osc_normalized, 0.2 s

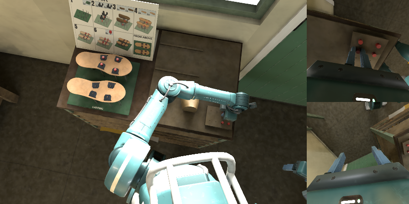R 327 -362 1038, 0 -1 -100, 0 100 -1, 80. L 469 -43 880, 1 1 -100, -95 -30 -1, 16. Base. Camera 97 150 1951, 23 12 -97, 48 -88 0

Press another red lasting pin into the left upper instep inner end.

[0.000, 0.000, 0.000, 0.000, 0.000, 0.000, -0.46, 0.000, 0.000, 0.000, -0.006, -0.003, 0.000, 1.00, 0.000, 0.000, 0.000]
